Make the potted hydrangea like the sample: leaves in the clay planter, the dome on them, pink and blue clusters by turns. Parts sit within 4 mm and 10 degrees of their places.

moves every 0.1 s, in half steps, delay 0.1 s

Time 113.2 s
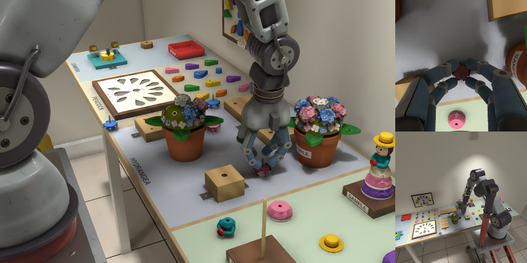C528 R524631471497599514598500522009t518490647i518514647m482514647r482486647e491486434

Rt500505500i500495500m500495500r500505500
Ri500495500m500495500r500505500
Ri500494500m500495500r500505500
R501500503i500494500m500495500r500505500
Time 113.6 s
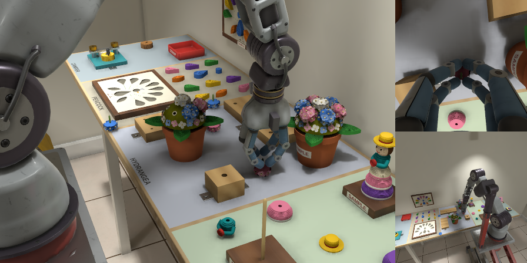C528 R524631471497599514598500522000t518495647i518509647m482508647r482492647e491486434

R499500509t500505498i500494498m500495498r500505498
R496500518t500505498i500495497
R495498527t500504498
R496500530t500504498i500495497
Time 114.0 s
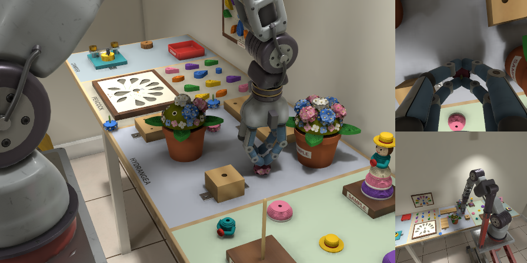C528 R524631474497599514598500522000t518495647i518508647m482505646r482495646e490487436

R493504531i500494497r500503498
R491508530
R494510529i500494498r500502499
R495516527m500498499
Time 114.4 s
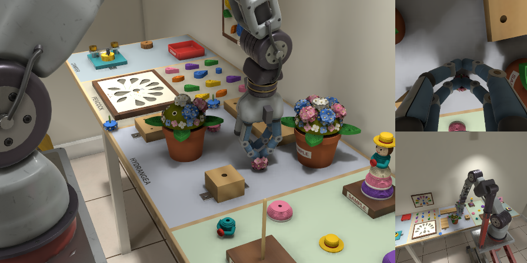C528 R523632480497599514598500522000t518496647i518508647m482506646r482495646e489488439

R494520525m500499499r500501499
R496520518
R497516512t500503498i500495498m500500499
R498508508r500500499
